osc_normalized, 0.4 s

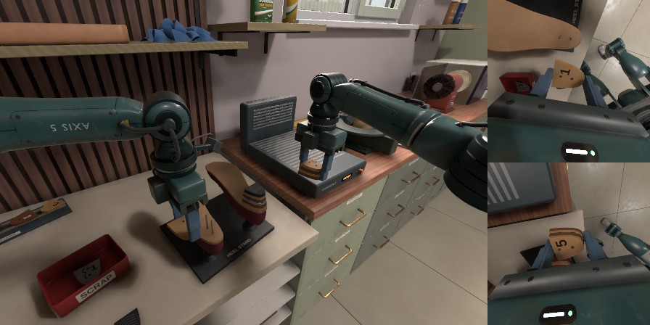R 612 -182 1008, -1 0 -100, -79 -61 0, 55. L 424 109 1008, -1 0 -100, -79 -61 1, 57. Base. Head 0 30. Camera 120 -1 1316, 87 0 -50, 0 -100 0

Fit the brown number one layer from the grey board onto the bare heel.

[0.000, 0.000, 0.000, 0.000, 0.000, 0.000, 0.11, 0.000, 0.000, 0.000, 0.000, 0.000, 0.000, 0.10, 0.137, -0.187, 0.095, 0.000, 0.000]
